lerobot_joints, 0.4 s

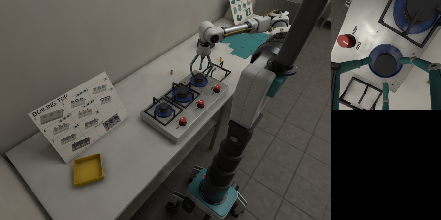R joints 68 74 -83 129 76 -83 56, 431 -340 133, 0 0 -100, 100 -1 0, 77, tips 0 -46 200, 39 22 199, -39 22 199. Torso joints 496. Base. Camera -93 636 946, 43 -52 -73, -76 -65 1
{"j1.pos": 67.9, "j2.pos": 74.4, "j3.pos": -82.8, "j4.pos": 128.9, "j5.pos": 76.0, "j6.pos": -83.1, "j7.pos": 55.5, "grip.pos": 44, "thumb_x.pos": 0.0, "thumb_y.pos": -46.0, "thumb_z.pos": 199.6, "index_x.pos": 38.7, "index_y.pos": 22.4, "index_z.pos": 199.4, "middle_x.pos": -38.5, "middle_y.pos": 22.0, "middle_z.pos": 199.4, "t1.pos": 495.8, "forward.pos": 0.0, "left.pos": 0.0, "turn_left.pos": 0.0}

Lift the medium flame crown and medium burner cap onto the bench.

{"j1.pos": 67.7, "j2.pos": 74.3, "j3.pos": -82.8, "j4.pos": 128.7, "j5.pos": 75.8, "j6.pos": -82.9, "j7.pos": 55.5, "grip.pos": 46, "thumb_x.pos": 0.0, "thumb_y.pos": -46.4, "thumb_z.pos": 199.7, "index_x.pos": 39.8, "index_y.pos": 23.0, "index_z.pos": 199.5, "middle_x.pos": -40.7, "middle_y.pos": 23.0, "middle_z.pos": 199.3, "t1.pos": 495.9, "forward.pos": 0.0, "left.pos": 0.2, "turn_left.pos": 0.0}
